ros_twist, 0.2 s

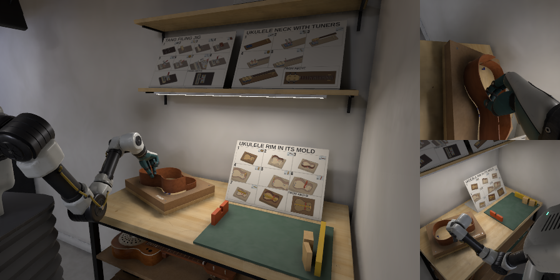R 549 -309 995, 5 -35 -94, 99 10 1, 0, tips 15 39 124, 24 54 125, 6 51 124, -10 43 56, -22 42 51. Base. Camera -541 -720 1414, 97 12 -21, 12 -99 0

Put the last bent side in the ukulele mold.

twist: {linear: {x: -0.005, y: -0.006, z: -0.021}, angular: {x: 0.06, y: -0.05, z: 0.00}}
gripper: {position: 0.000}
thumb: {thumb_x: 0.000, thumb_y: 0.000, thumb_z: 0.000}
index: {index_x: 0.000, index_y: 0.000, index_z: 0.000}
middle: {middle_x: 0.000, middle_y: 0.000, middle_z: 0.000}
ring: {ring_x: 0.000, ring_y: 0.000, ring_z: 0.000}
little: {little_x: 0.000, little_y: 0.000, little_z: 0.000}
cmd_vel: {linear: {x: 0.000, y: 0.000}, angular: {z: 0.00}}
